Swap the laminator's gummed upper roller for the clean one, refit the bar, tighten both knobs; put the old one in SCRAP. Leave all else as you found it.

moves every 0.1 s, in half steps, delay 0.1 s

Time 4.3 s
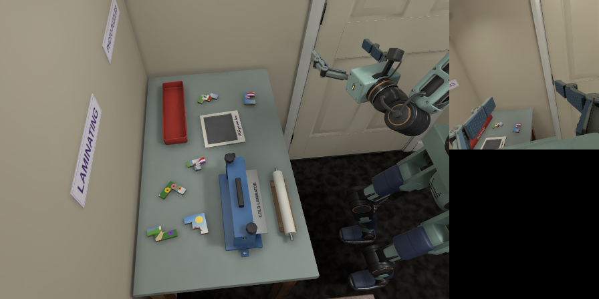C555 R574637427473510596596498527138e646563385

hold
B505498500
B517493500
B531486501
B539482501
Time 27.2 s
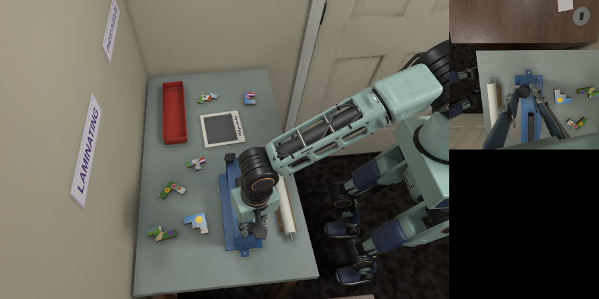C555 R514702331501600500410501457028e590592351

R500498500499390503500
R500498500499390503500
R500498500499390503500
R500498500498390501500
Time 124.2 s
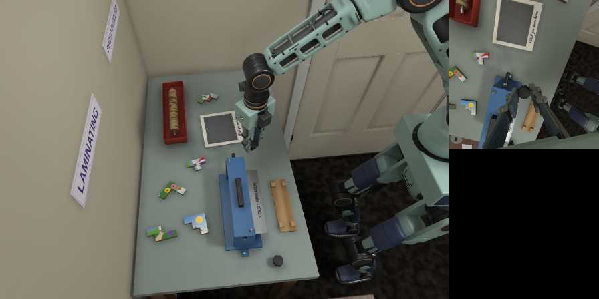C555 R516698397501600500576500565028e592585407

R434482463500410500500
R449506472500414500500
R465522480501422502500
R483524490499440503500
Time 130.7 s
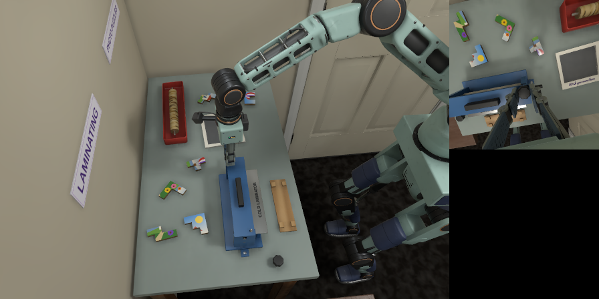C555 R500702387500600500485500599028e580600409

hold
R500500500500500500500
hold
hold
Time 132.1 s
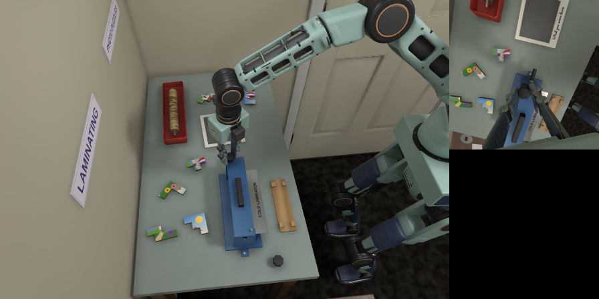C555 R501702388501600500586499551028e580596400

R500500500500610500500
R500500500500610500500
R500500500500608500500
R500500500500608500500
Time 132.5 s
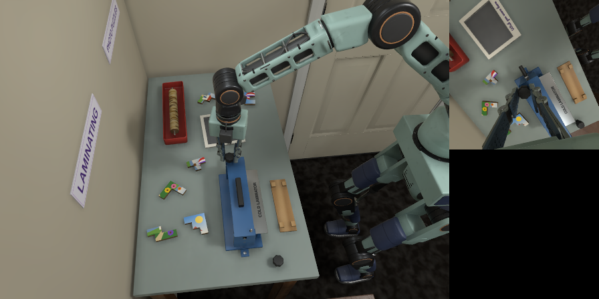C555 R501702388501600500596499471028e580595394

R502500499500608500500
R502500499500610500500
R502500499500610500500
R501500497500610500500
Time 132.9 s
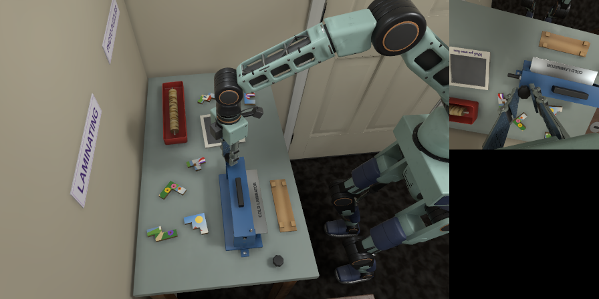C555 R501702388501600500544500410028e581594388

R501500497500610500500
R501500497500610500500
R501500497500610500500
R499500498500608500500
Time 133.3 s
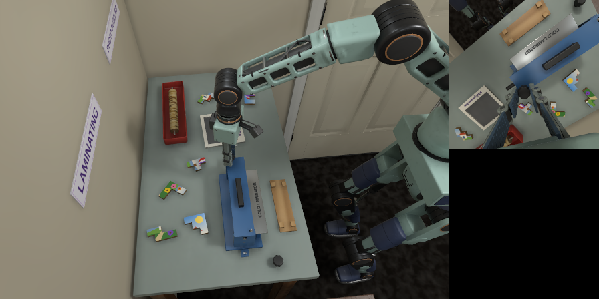C555 R501702388501600500462501408028e581594382

R499500498498610501500
R501500497498610501500
R501500497499610498500
R501500497497608499500
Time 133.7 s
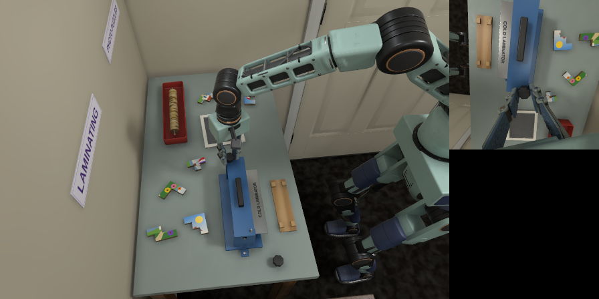C555 R501702388500600501406501466028e581595376

R501500497498610501500
R501500497499608498500
R502502499499610498500
R502502499499608498500
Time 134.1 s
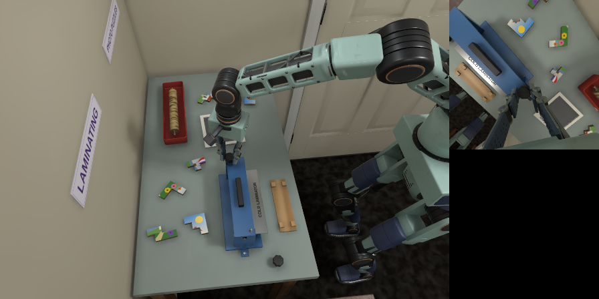C555 R501702388500600500411500546028e580597370

R502502499499608498500
R502502499499608498500
R502502499499610498500
R502502499498604496500
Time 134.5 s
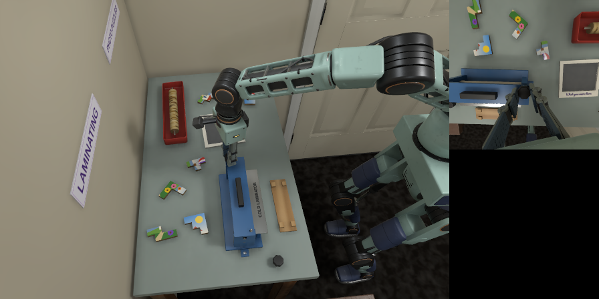C555 R501702388500600501473499596027e580599364

R502502499498564496500
R502502499497520499500
hold
hold
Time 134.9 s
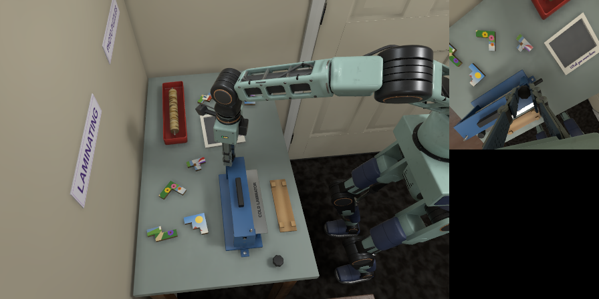C555 R501702388500600501523499597028e579601361

R502502499497498499513
R502500499497488499500
R500500500500450500500
R498498501501412502500
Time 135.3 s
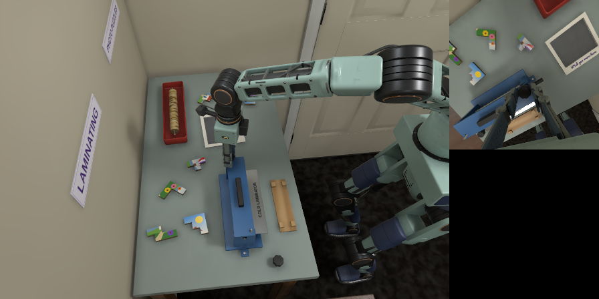C555 R501702388501600500520500598039e579601361

R498500501499394503500
R501500502500390500500
R501500502500390500500
R500500500501392502500
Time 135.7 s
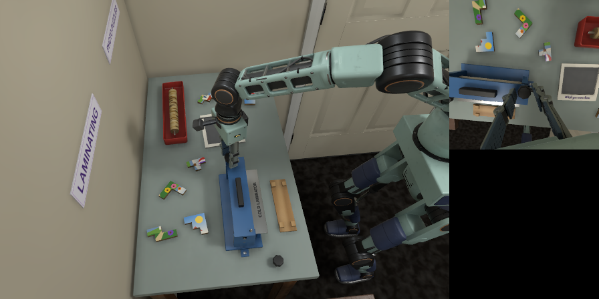C555 R501702388501600500448500585041e580598367

R500498500501390502500
R500500500500392500500
R498500501500392500500
R498500501500392500500
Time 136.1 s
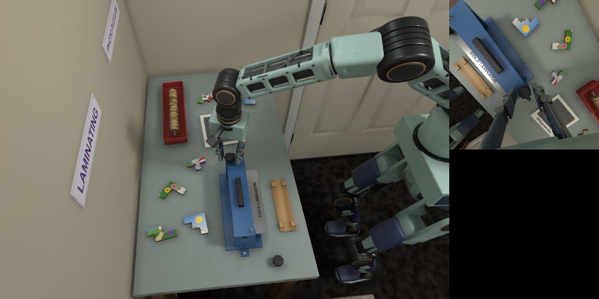C555 R501702388501600501402500518041e580596373

R500500500500390500500
R500500500500390500500
R500500500500390500500
R500500500500392500500
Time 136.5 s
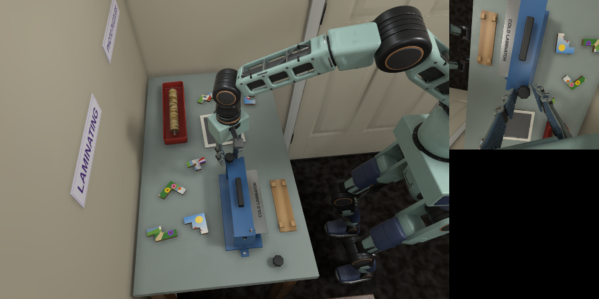C555 R501702388501600501420501440041e580595379

R500500500500390500500
R500500500500390500500
R500500500500390500500
R500500500498390501500
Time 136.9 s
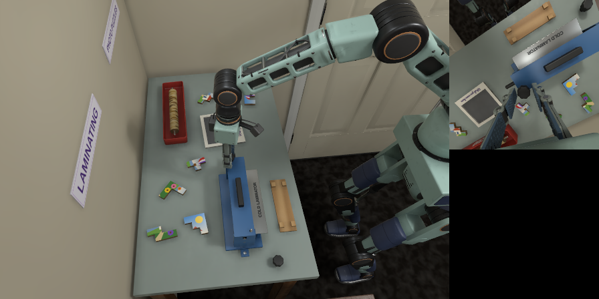C555 R501702388501600501491501400041e580594385

R500500500498390501500
R500500500500392500500
R500500500500390500500
R500500500501388502500
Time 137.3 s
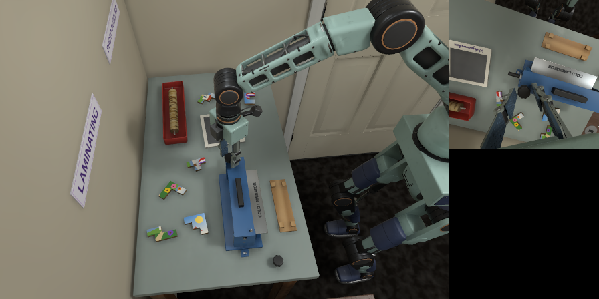C555 R501702388501600500567499426041e580594391

R501500502501390502500
R500500500500390500500
R500502500500390500500
R500502500500392500500
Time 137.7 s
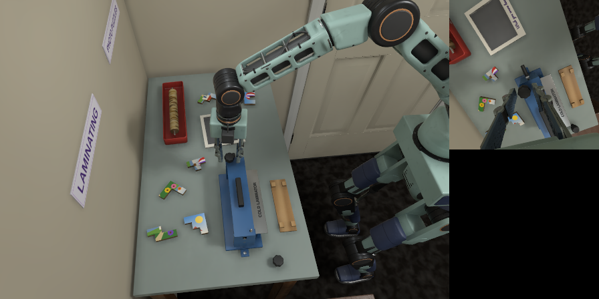C555 R501702388500600500600500502041e580595398

R502500499502394499500
R500500500500394500500
R500500500500390500500
R501500502500390500500
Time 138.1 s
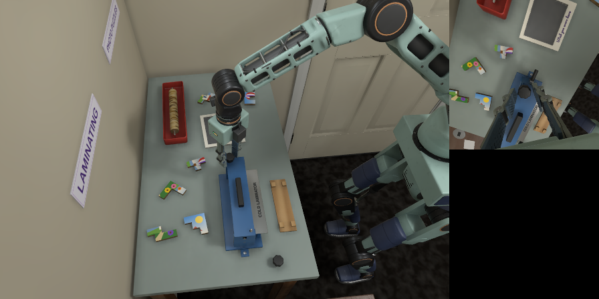C555 R501702387501600500567499575041e580597403

R500500500500390500500
R500502500500400500476
R500502500500440500500
R500500500500488500500
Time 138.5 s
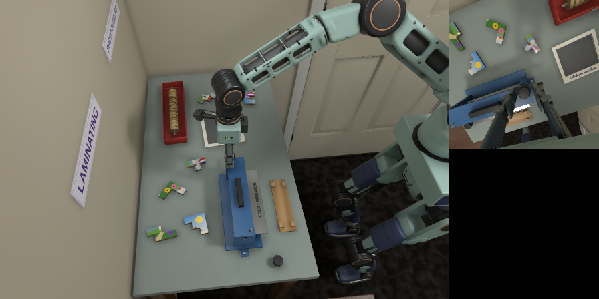C555 R501702388501600500492500600040e580600409

R500500500500542500500
R500500500500584500500
R500498500500602500500
R500498500500604500500
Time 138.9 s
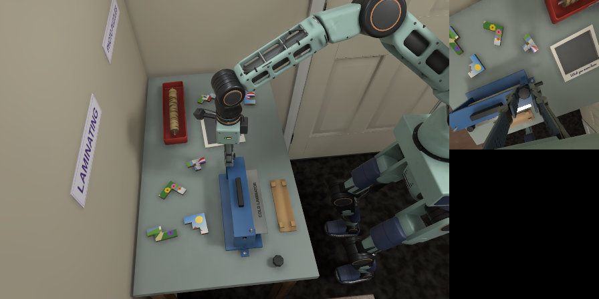C555 R501702388501600500515500599027e580599407

R500498500500604500500
R500498500500602500500
R500498500500602500500
R500498500500604500500
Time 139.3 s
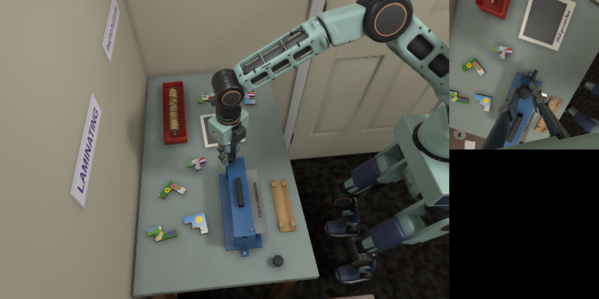C555 R501702388501600500581499559027e580597402

R500498500500604500500
R500498500500604500500
R500498500500604500500
R499498498500604500500
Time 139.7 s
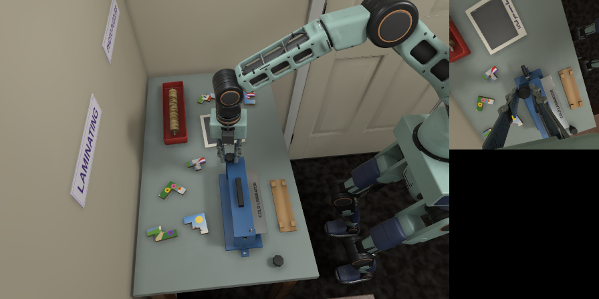C555 R501702388501600500599499484027e580595396

R499498498500602500500
R499498498500602500500
R500498500500602500500
R500498500500602500500
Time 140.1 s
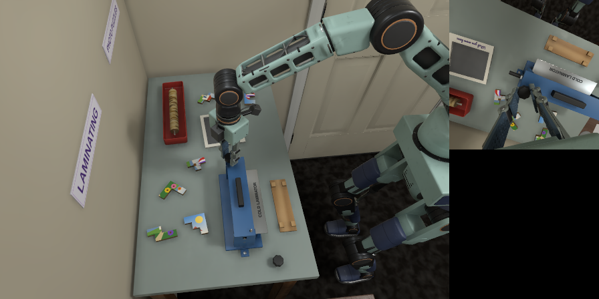C555 R501702388501600500558500419027e580594390

R499498498500604500500
R499498498500604500500
R499498498500602500500
R500498500500604500500
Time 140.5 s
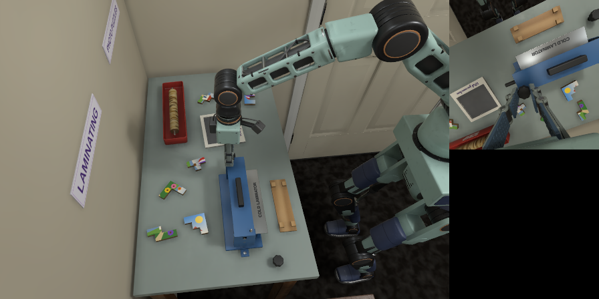C555 R501702388501600500484500401027e580594384

R500498500500604500500
R500498500500602500500
R500498500500602500500
R500498500498604501500
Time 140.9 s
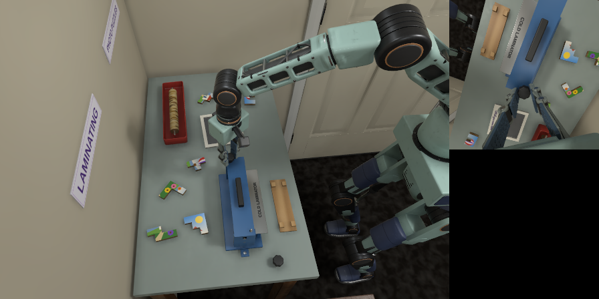C555 R501702388501600501419501441027e580595378

R502498499498604501500
R502498499499602498500
R502498499499604498500
R502500499499604498500
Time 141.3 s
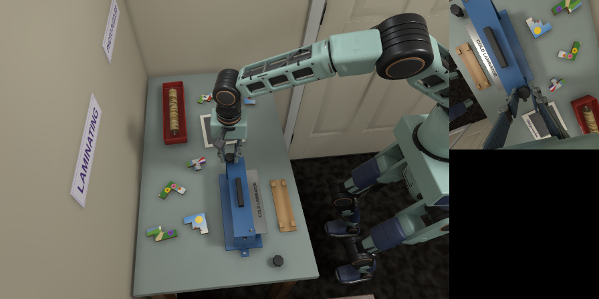C555 R501702388500600500401500516027e580596373

R502500499499602498500e497514468
R502500499499604498500
R502500499499602498500
R502500499497604499500
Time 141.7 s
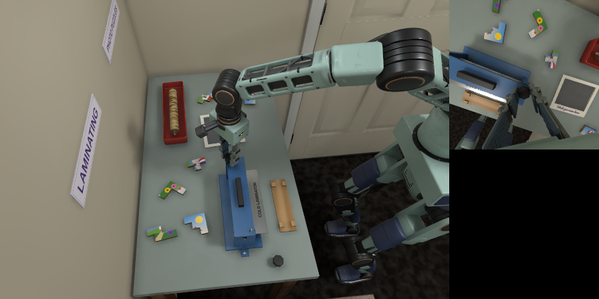C555 R501702388500600501441499581027e580598366

R502500499497604499500
R502500499497598499500
R502500499497562499500
hold
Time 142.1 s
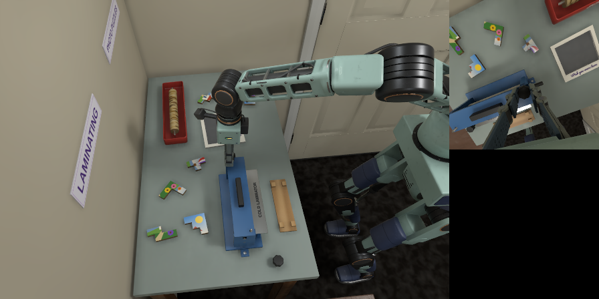C555 R501702388500600501514499599027e580601361

R502500499497502499500
hold
R502500499497500499514
R502500499497498499500
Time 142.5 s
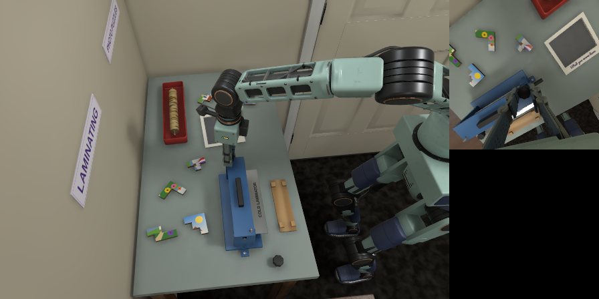C555 R501702388500600501523499597027e580601360

R502500499497488499500
R500500500500450500500
R500500500500410500500
R499500503500392500500
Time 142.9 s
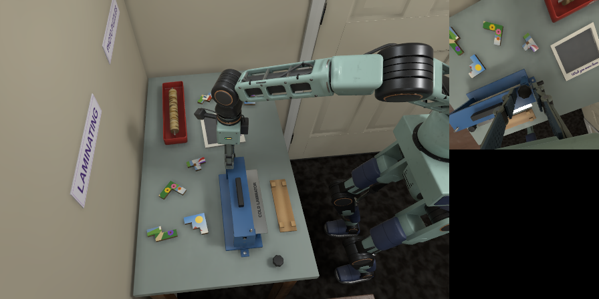C555 R501702387501600500498500600042e580601362

R499500503501390502500
R500500500499390503500
R500498500500390500500
R500498500500392500500
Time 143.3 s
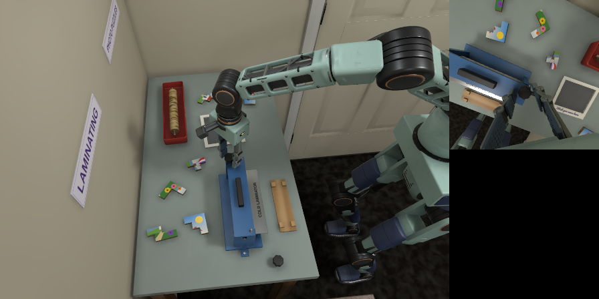C555 R501702388500600500424500566042e580598368

R499500498500390500500
R500500500501390502500
R498500501501392502500
R500500500500390500500
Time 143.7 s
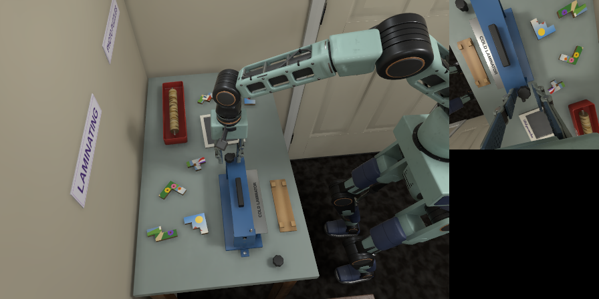C555 R501702388500600501401500488042e580596374

R500500500500390500500
R501500502500390500500
R501500502500390500500
R500500500500390500500
